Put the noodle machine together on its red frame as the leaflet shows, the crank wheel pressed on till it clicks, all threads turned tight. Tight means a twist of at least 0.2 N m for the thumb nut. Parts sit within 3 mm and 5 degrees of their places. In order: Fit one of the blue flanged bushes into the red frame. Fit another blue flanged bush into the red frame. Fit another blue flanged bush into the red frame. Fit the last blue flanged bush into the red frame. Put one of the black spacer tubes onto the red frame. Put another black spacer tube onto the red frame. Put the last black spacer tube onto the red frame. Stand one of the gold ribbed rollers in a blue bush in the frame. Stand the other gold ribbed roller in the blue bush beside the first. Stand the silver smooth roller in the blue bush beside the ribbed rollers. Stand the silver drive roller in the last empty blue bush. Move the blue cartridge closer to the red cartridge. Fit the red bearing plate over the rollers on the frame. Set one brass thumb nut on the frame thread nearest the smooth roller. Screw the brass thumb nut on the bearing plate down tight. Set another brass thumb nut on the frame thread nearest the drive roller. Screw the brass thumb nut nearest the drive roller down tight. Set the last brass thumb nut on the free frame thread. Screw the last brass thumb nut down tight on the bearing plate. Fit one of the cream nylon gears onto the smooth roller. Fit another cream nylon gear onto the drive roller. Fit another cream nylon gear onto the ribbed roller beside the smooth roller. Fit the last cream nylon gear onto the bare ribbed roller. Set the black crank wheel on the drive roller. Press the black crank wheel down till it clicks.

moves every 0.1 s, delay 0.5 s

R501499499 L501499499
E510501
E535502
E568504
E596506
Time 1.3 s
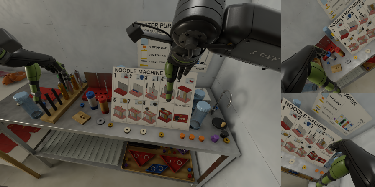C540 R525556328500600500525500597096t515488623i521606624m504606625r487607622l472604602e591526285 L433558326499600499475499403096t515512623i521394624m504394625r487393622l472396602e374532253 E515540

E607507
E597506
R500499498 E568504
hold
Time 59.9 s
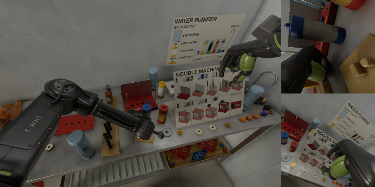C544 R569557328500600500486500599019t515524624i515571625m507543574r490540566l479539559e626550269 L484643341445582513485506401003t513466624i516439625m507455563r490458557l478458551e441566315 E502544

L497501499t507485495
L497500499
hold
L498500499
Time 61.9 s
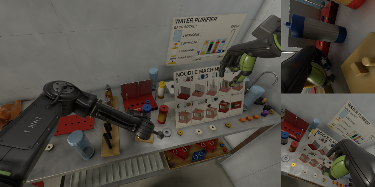C544 R569557328500600500486500599019t515524624i515571625m507543574r490540566l479539559e626550269 L484643341445582513485506401025t513481624i515426625m507457571r490459561l478460555e440566314 E502544

Lt506500501
Lt506499501
hold
Lt507498501
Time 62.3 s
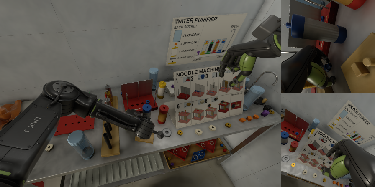C544 R569557328500600500486500599019t515524624i515571625m507543574r490540566l479539559e626550269 L484643341445582513485505401028t513485624i515426625m507457574r490460565l479460559e440566314 E502544

hold
Lt503497500i500501500
Lt502491498i500507499m500500498r500499499l500500499
Lt502485497i501513498m500500497r500500497l500500497
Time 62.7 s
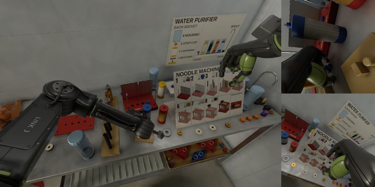C544 R569557328500600500486500599019t515524624i515571625m507543574r490540566l479539559e626550269 L484643341445582513485505401028t514484624i515426625m507457574r490460566l479460559e440566315 E502544

Lt503481496i502516497m500500497l501500497
Lt502502501i499495501m500500502r500500502l500500501
Lt501510502m500500502r500500502l500500502
Lt501514503i498489502m500500502
Lt502511502r500500501l500500501
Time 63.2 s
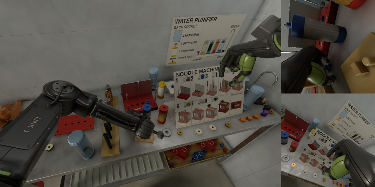C544 R569557328500600500486500599019t515524624i515571625m507543574r490540566l479539559e626550269 L484643341445582512485505401021t513479624i515430625m507457573r490460565l479460559e440566315 E502544

Lt503509501i500499500
Lt504507501
L499495498500500499500t505505501
L499485498500499498500
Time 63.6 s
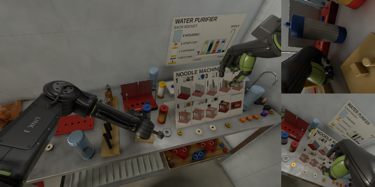C544 R569557328500600500486500599019t515524624i515571625m507543574r490540566l479539559e626550269 L484643341445582513485505401016t513474623i515429625m507457574r490460565l479460559e440566314 E502544

L498479500500497494500t503500500
L497479501499495488500t499496499
L496482501498493484500t498495499
L495484500498492482500
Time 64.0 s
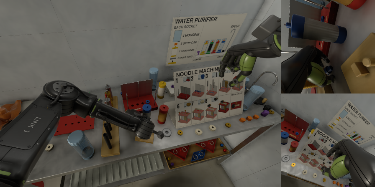C544 R569557328500600500486500599019t515524624i515571625m507543574r490540566l479539559e626550269 L484643341445582513485505401024t513481625i515427625m507457574r490460566l478461559e440566314 E502544

L494486501498492482500t499498500e471494494
L492488502498492482500
L491494502498492483500
L491502502498493485500
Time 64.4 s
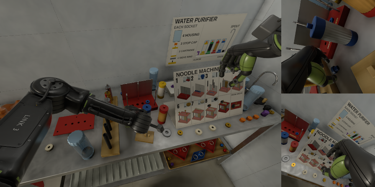C544 R569557327500600500486500599019t515524624i515571625m507543574r490540566l479539559e626550269 L484636341455589509491506401025t517482625i515427625m507457574r490460566l478461559e434563314 E502544

L493507501498496490500
L496504500499498495500
hold
hold
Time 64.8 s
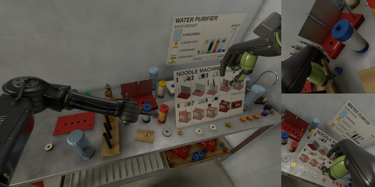C544 R569556328500600500486500599019t515524624i515571625m507543574r490540566l479539559e626550269 L482630342479598502505503400022t515479624i515427625m507457574r490460566l478461559e422560311 E502544

hold
L499506496
L499512494
L500515495
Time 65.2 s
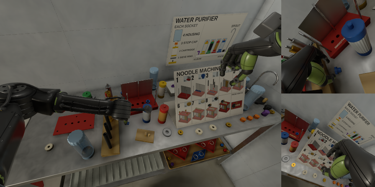C544 R570556328500600500486500599019t515524624i515571625m507543574r490540566l479539559e627550269 L481632342492600499511500401022t515479624i515427625m507457574r490460566l478461559e414563308 E502544

L500513498
L499511499
L499508499e502502500
L499505499
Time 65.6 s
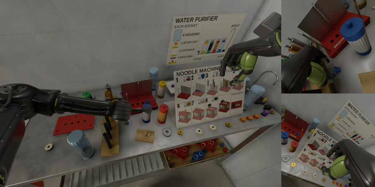C544 R569556328500600500486500599019t515524624i515571625m507543574r490540566l479539559e626550269 L481634341492600499511500401022t515479624i515427625m507457574r490460566l478461559e414564308 E502544

L499503500
L499502499
hold
hold
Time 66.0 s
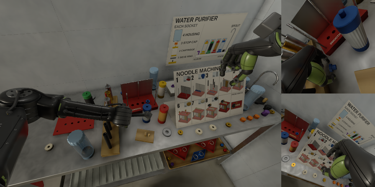C544 R569556328500600500486500599019t515524624i515571625m507543574r490540566l479539559e626550269 L481640341492600499511500401022t515479624i515427625m507457574r490460566l478461559e415567308 E502544

hold
Lt500488500i501511500
hold
Lt500498500i500502500
Lt500495498i500506498m500500499r500500499l501500499
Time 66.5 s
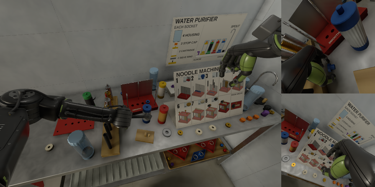C544 R569557328500600500486500599019t515524624i515571625m507543574r490540566l479539559e627550269 L481642341492600499511500401022t515479624i515427625m507457574r490460566l478461559e415568308 E502544

Lt501489496i501511496m500500497r500500497l501500497
Lt501486496i502513496
Lm500500497r500500497l500500497
Li502512497m500500497r500500497l500500498
Lm500500497l500500498
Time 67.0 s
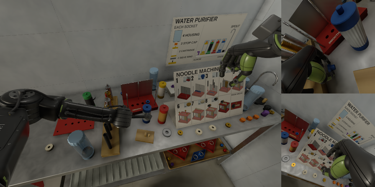C544 R570556328500600500486500599019t515524624i515571625m507543574r490540566l479539559e627550269 L481642341492600499511500401011t515472625i516434626m507457574r490460566l478461559e415568308 E502544

Lm500500497r500500497l500499498
hold
Lm500500497r500499497l500499498
hold
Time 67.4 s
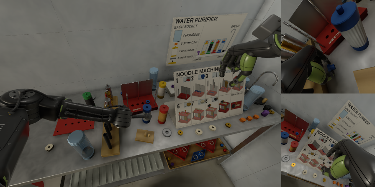C544 R569556328500600500486500599019t515524624i515571625m507543574r490540566l479539559e627550269 L481642341492600499511500401009t516470624i516436625m507457571r491460563l479460556e415568308 E502544

Lm500500497l500499498
Lm500499498r499499499
hold
hold
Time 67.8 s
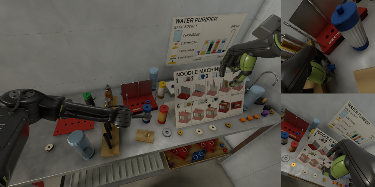C544 R569556328500600500486500599019t515524624i515571625m507543574r490540566l479539559e627550269 L481642341492600499511500401009t515470624i516436625m507456567r491460559l479459554e415568308 E502544

L499486499m500499499r500499499
L499472499
L499460499500498500500e497478502
L499453498500497500500e498475502
L498446498500496500500e496470501
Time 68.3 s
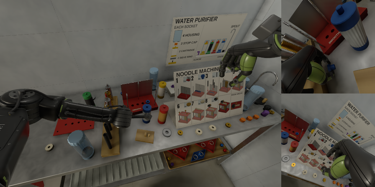C544 R569556328500600500486500599019t515524624i515571625m507543574r490540566l479539559e627550269 L481642341492600499511500401010t515470624i516436625m507456563r490459557l478458551e415568308 E502544

L494445497500496500500
L486446495500496500500
L476452491500496500500
L464465488500496500500
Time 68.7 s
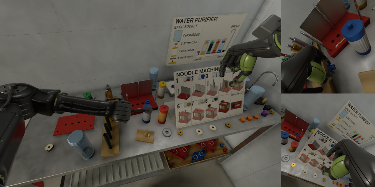C544 R569556327500600500486500599019t515524624i515571625m507543574r490540566l479539559e627550269 L481629341492600499513500401010t515470624i516436625m507455562r490458556l478458551e414563308 E502544

L454479486500496500500e460489473
L447490490500496500500e458495467
L445496497499496501500e459500464
L445499507499496501500e463503463
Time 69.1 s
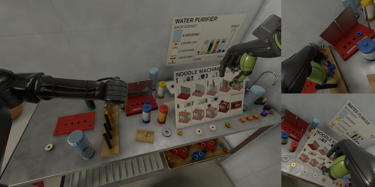C544 R569557327500600500486500599019t515524624i515571625m507543574r490540566l479539559e626550269 L477606339492600499518500402010t515470624i516436625m507455562r490458556l478458551e410551307 E502544

L446500515500496500500
L448499522500496500500
L451499525500496500500
L453499528501495501500
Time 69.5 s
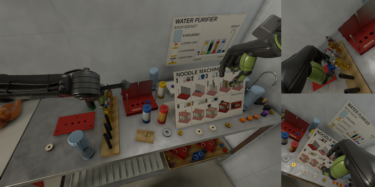C544 R569557328500600500486500599019t515524624i515571625m507543574r490540566l479539559e627550269 L458599335492600499524501403010t515470624i516436625m507455562r490458556l478458551e395546296 E502544

L454499530501495501500
L455498532500496500500e495499492
L456499532500496500500e499497498
L455502532501496500500
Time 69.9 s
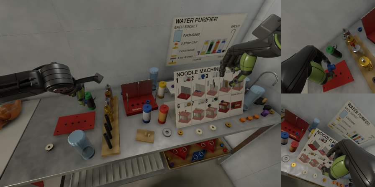C544 R570556328500600500486500599019t515524624i515571625m507543574r490540566l479539559e627550269 L435599342492600497530500405010t515470624i516436625m507455562r490458556l478458551e381548281 E502544

L458508531501496500500
L461519528501496500500
L467530525501496501500
L476542518501496501500
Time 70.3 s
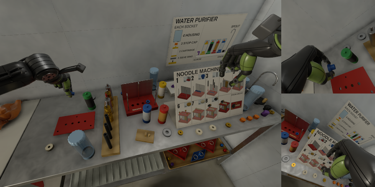C544 R570556328500600500486500599019t515524624i515571625m507543574r490540566l479539559e627550269 L415598356492600496536499407010t515470624i516436625m507455562r490458556l478458551e378549275 E502544

L486550512501496500500
L494554505501496500500e508517511
L499553501501496500500e509515511
L502544500501496500500e509516510
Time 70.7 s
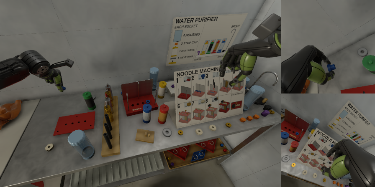C544 R570556328500600500486500599019t515524624i515571625m507543574r490540566l479539559e627550269 L397604369493600496541499409010t515470624i516436625m507455562r490458556l478458551e379551277 E502544

L502535499500497500500e508515508
L501524499
L501515499
L501506499
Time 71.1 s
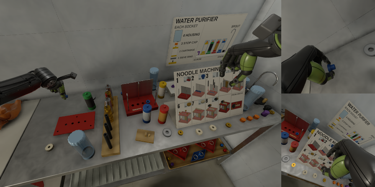C544 R570556328500600500486500599019t515524624i515571625m507543574r490540566l479539559e627550269 L391626373492600496547500412010t515470624i516436625m507455562r490458556l478458551e382558282 E502544

hold
L501499499
hold
hold
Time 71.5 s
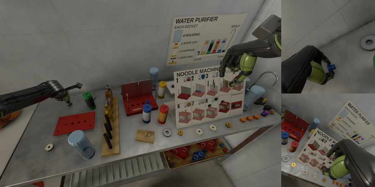C544 R570556327500600500486500599019t515524624i515571625m507543574r490540566l479539559e627550269 L391640373493600496550500413010t515470624i516436625m507455562r490458556l478458551e385563285 E502544

hold
L501498499
L502498500
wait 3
Lt500494498i500506498
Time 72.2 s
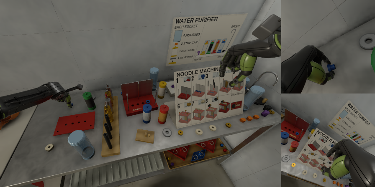C544 R570556328500600500486500599019t515524624i515571625m507543574r490540566l479539559e627550269 L392642373493600496550500413010t515470624i516436625m507455562r490458556l478458551e386564285 E502544

Lt500499500i500501500
Lt500502500i500498500
Lt500504500i501496500
Lt500509500i500491500m500501503r500501502l500501501
Lt500509500m500501506r500503503l500502504
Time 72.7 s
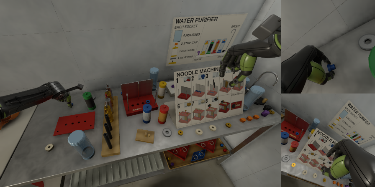C544 R570556328500600500486500599019t515524624i515571625m507543574r490540566l479539559e627550269 L392641374493600496550500413010t515470624i516436625m507455562r490458556l478458551e386564286 E502544

Lt500506500r500501506l500501503
Lm499500506r500500504l501501505
Lm499500505r500501503
Lm500501505r500500502l501501504
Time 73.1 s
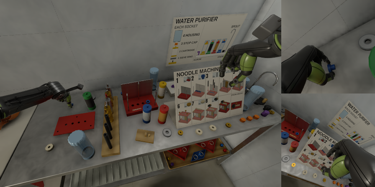C544 R570556328500600500486500599019t515524624i515571625m507543574r490540566l479539559e627550269 L392641374493600496550500413015t515474624i516432625m507455563r490458556l478458551e386564286 E502544

Lr500500502l500500502
Lr500500502l500500502
Lr500500502
hold
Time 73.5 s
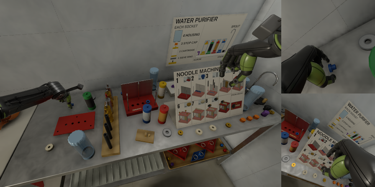C544 R570556328500600500486500599019t515524624i515571625m507543574r490540566l479539559e627550269 L392641374493600496550500413025t515481624i515425625m506456570r490460562l479460556e386564286 E502544

L500496499
L500493499
L500487499
L500483498
L500479498
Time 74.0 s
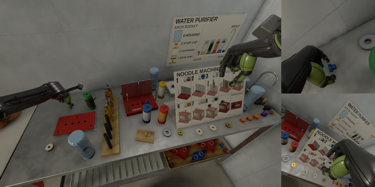C544 R570556328500600500486500599019t515524624i515571625m507543574r490540566l479539559e627550269 L392641374493600496550500413025t515481624i515425625m507457574r490460565l479461560e386564286 E502544

L500477499
L501481499
L501490499
hold
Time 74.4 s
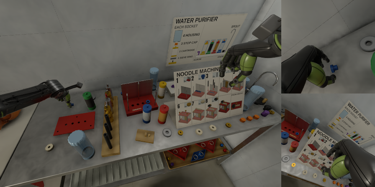C544 R570556327500600500486500599019t515524624i515571625m507543574r490540566l479539559e627550269 L392638374493600496550500413025t515481624i515425625m507457574r490460566l479461560e385563285 E502544

L500499499
hold
hold
L499499498504501493500
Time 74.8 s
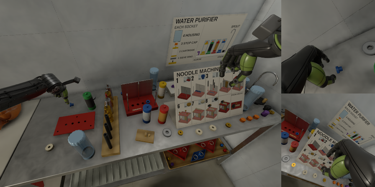C544 R570556328500600500486500599019t515524624i515571625m507543574r490540566l479539559e627550269 L392630373493600496550500413025t515481624i515425625m507457574r490460566l479461560e384561284 E502544

L498500498507503487500t500496500i500504500l500500499
L496501497508504484500t500498500i500503500l501500500
L497500498508504483500t500495500i500505500l500500499
L497500498508503483500t500501500i499500500l500500501
L498501498508503484500t500500501e493501487
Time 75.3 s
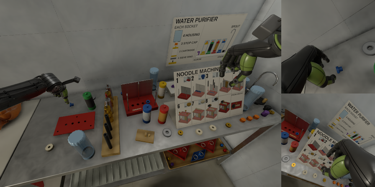C544 R570556328500600500486500599019t515524624i515571625m507543574r490540566l479539559e627550269 L392630373494600496549500413025t515481624i515425625m507457574r490460566l479461560e384560284 E502544

L498501498508504484500t500501500
L497501498508504484500i500499500
L497501497508504483500l500500499
L498501497508503484500
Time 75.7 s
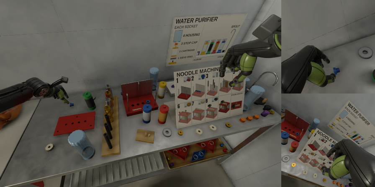C544 R570556328500600500486500599019t515524624i515571625m507543574r490540566l479539559e627550269 L392631373518598507545499411020t515478624i515429625m507457574r490460566l479461559e379562276 E502544

L499503498507503486500
L499505499505502489500
L500503499503501493500
hold
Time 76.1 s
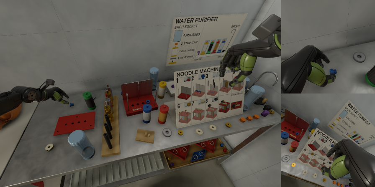C544 R570556328500600500486500599019t515524624i515571625m507543574r490540566l479539559e627550269 L392632373541590516539499408021t515478624i515428625m507457574r490460566l479461560e376563271 E502544

hold
hold
hold
L501505498
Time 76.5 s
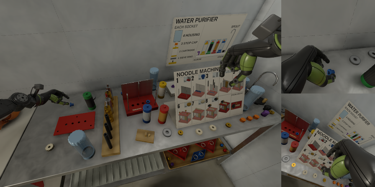C544 R570556328500600500486500599019t515524624i515571625m507543574r490540566l479539559e627550269 L391633373557579522536500407021t515478624i515427625m507457574r490460566l478461559e376570269 E502544

L501511498
L501514498
L500513499
L501511499
L501508499
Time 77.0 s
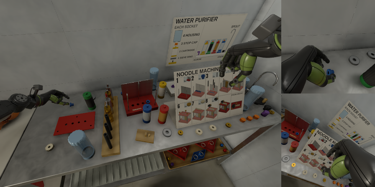C544 R570556328500600500486500599019t515524624i515571625m507543574r490540566l479539559e627550269 L391633373558578523536500407021t515478624i515427625m507457574r490460566l478461559e376571268 E502544

L500504499
L501502499
L501501499
hold
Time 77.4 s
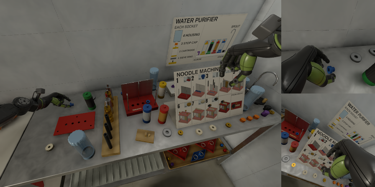C544 R570556328500600500486500599019t515524624i515571625m507543574r490540566l479539559e627550269 L391639373558578522536500407021t515478624i515427625m507457574r490460566l478461559e378574269 E502544

hold
hold
Lt500489500i501512500
hold
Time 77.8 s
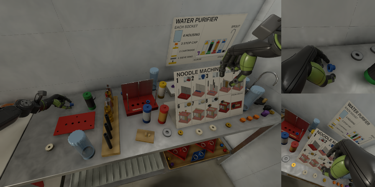C544 R570556328500600500486500599019t515524624i515571625m507543574r490540566l479539559e627550269 L392642373558578522536500407021t515478624i515427625m507457574r490460566l478461559e378576270 E502544

Lt500499500i500502499
Lt500495499i500506498m500500499r500500499l500500499
Lt501489497i501511497m500500497r500500497l501500497
Lt501486496i502513496
Lm500500497r500500497l501499497
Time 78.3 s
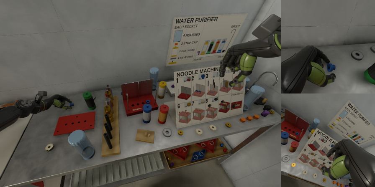C544 R570556328500600500486500599019t515524624i515571625m507543574r490540566l479539559e627550269 L392642373558578522536500407018t515476624i515430626m507457574r490460566l478461559e379576270 E502544

Lt501487496i502513496m500500497r500500497
Lm500500497l500500498
Lt501487497m500500497r500500497l500500498
L501498499
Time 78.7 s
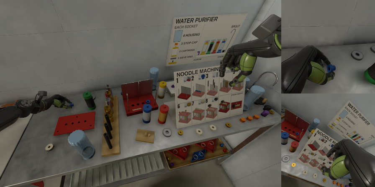C544 R570556328500600500486500599019t515524624i515571625m507543574r490540566l479539559e627550269 L392642373558578522536500407010t515471624i515436625m507457573r490460564l479461558e379576270 E502544

Lm500500497r500499497l500499498
hold
Lm500500497l500499498
Lm500499498r499499499
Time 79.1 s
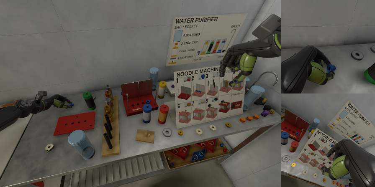C544 R570556328500600500486500599019t515524624i515571625m507543574r490540566l479539559e627550269 L392642373558578522536500407009t515470624i515436625m507457569r490460561l479460555e379576270 E502544

hold
hold
L500493499m500499499r500498499
L501488499500501501500
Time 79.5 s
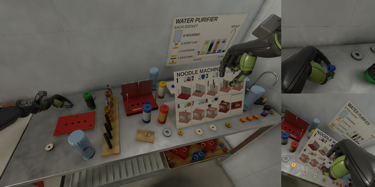C544 R570556328500600500486500599019t515524624i515571625m507543574r490540566l479539559e627550269 L392642373558578523536500407009t515470624i515436625m507457565r490459557l479459552e378576270 E502544

L502487499498501507500
L503489500495500513500e497474507
L503490501494500516500e499471509
L503490500494500516500e501474511
L503491500494500517500e502481509
L503491500494500517500e504485511
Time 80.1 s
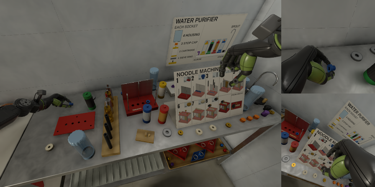C544 R570556328500600500486500599019t515524624i515571625m507543574r490540566l479539559e627550269 L392640373558578522536500407010t515470624i515436625m507455563r490457556l478459551e378575269 E502544

L503492500493499517500e505491510
L503491500494499517500e506490512
L503493500494500517500e507494513
L503492501494500517500
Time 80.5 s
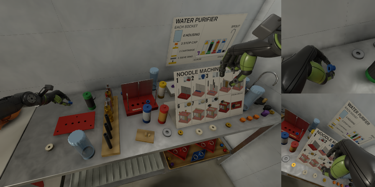C544 R570556328500600500486500599019t515524624i515571625m507543574r490540566l479539559e627550269 L392637373541590515535500406010t515470624i515436625m507455563r490457556l478459551e377564272 E502544

L503493500493500517500
L504493500493500517500
L503493500493500517500
L503493499494500517500
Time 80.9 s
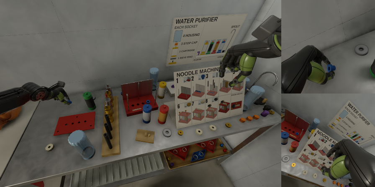C544 R570557328500600500486500599019t515524624i515571625m507543574r490540566l479539559e627550269 L392634373517598506536500407010t515470624i515436625m507455563r490457556l478459551e379559276 E502544

L503493499494500517500
L504494500494500517500
L504494500493500517500e518494521
L503494500494500516500
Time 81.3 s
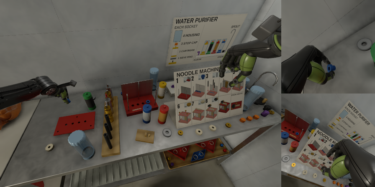C544 R570557328500600500486500599019t515524624i515571625m507543574r490540566l479539559e627550269 L392631373492600497536500407010t515470624i515436625m507455563r490457556l478459551e382557282 E502544

L501495500496500510500
hold
hold
hold
